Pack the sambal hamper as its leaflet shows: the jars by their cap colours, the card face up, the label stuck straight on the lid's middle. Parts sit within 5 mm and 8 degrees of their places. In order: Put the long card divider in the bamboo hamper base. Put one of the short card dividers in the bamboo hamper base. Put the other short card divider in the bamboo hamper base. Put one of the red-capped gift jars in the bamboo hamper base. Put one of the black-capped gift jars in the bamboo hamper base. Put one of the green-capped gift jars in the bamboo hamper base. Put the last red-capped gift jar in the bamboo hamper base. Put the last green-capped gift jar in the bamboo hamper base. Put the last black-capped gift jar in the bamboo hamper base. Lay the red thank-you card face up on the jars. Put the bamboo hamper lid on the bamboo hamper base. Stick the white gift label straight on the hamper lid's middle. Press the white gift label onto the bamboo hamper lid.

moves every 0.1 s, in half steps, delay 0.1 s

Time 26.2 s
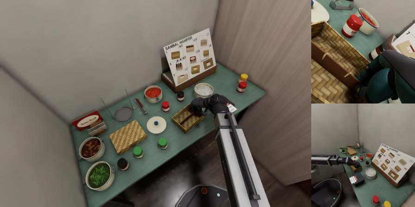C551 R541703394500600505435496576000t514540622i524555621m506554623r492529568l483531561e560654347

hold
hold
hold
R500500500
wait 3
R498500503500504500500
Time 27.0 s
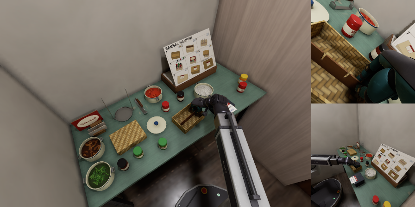C551 R541703394500600505435496576000t514540622i524555621m506554623r492529568l483531561e561654347

R498500503500508500500
hold
Rt500504499m500498499r500500499
Rt500501500i500499500m500499500
Rt500499500i500501500m500501500r499500500l500500499
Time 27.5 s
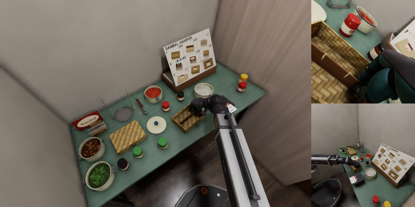C551 R541703394500600505438496578000t514539622i524555621m506554623r492529568l483531561e560654347

Rr499500500l500500499
Rm500501500r500500499l500500501
Rt500499500i500502501m500501500r501500500l500500501
Rt500497500i500503501m500503500
Ri500504501m500504500
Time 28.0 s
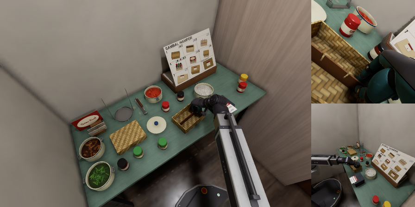C551 R541703394500600505438496578005t514537622i524557622m506556623r493529569l483531561e560654347

Ri500503501r499500503l500500504
Rm500502500r499501506l500500505
Rr499501506l500500505
Rr499502504l500500504
Rr500501503l500500504
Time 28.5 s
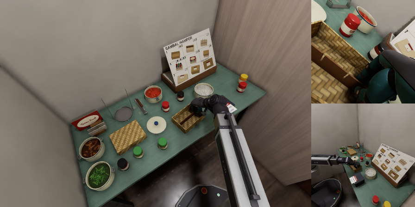C551 R541703394500600505438496578010t514535622i524560622m506560623r491531576l482531567e560654347

Rl500501502
Rr500500502l500501502
R499498502l500501502
R499488502l500501502
R496472502l500501502
R493456502499500502500
R483446499
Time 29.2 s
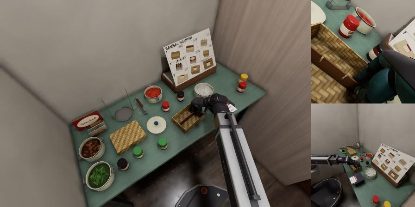C551 R541699394500600506438495578010t514535622i524560622m506560623r491531579l482532570e560649347

R454444494498502503500
R423450488496504505500
R402466486496504505500
R393478484498502506500
R390488484498502506500
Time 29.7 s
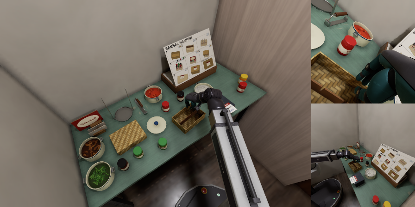C551 R524687392497600503440496580010t514535622i524560622m506560623r491531579l482532570e545641345

R388492483498502506500
R386494483498502506500
R390496484498502506500
R388496483495502506500
R388496483498502506500
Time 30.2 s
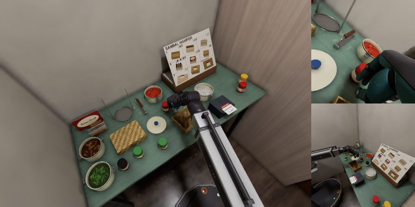C551 R498685388493600501442495581010t514535622i524560622m506560623r491531579l482532570e527640343

R388496483498504506500
R387496485498504506500
R387496485498502506500
R388496483498502506500
R390498481498502506500
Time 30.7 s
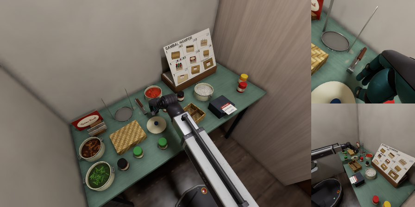C551 R465684383488599499444494583010t514535622i524560622m506560623r491531579l482532570e499639341

R388498483498502506500
R387496485498504506500
R390496484498504506500
R391498483
R388498483501502506500
